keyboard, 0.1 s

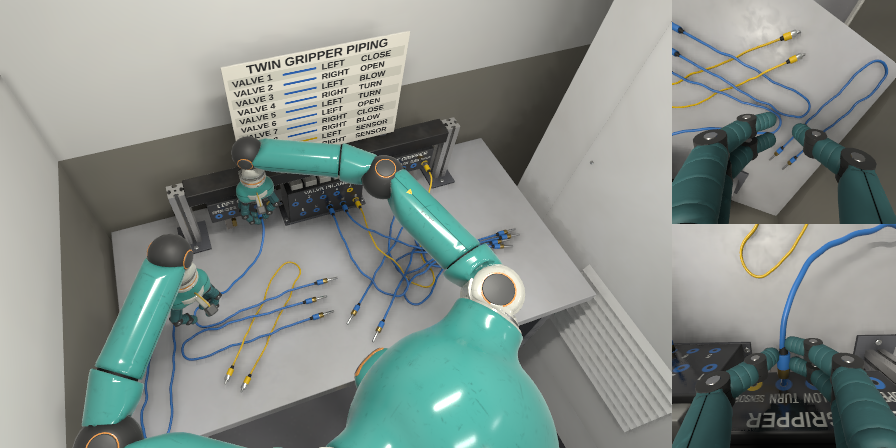R -175 995 725, 0 100 1, -93 1 -36, 6, tips 0 -13 145, 12 9 147, -12 11 147. L -268 927 421, -1 100 0, -69 0 -73, 15, tips 0 17 146, 12 -16 146, -12 -15 147. Base. Camera 1128, 2 82 58, 100 -2 0

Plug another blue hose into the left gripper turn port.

R> w3 x6 thumb 0 8 -6 index 0 -6 -4 middle 0 -7 -4
